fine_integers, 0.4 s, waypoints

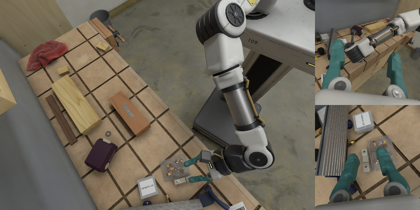R 620 -61 107, 61 -51 -60, -63 -78 1, 29. L 419 134 360, 48 -86 -17, -88 -48 -6, 72. Camera 674 -94 657, -29 -30 -91, -58 81 -8
62011,-6060,10685,24194,-8487,11988,2866,41888,13408,36030,17100,-10752,14915,7200

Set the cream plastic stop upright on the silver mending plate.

63048,-4050,8285,23822,-8878,12102,2866,41880,13426,36030,17079,-10769,14919,7200
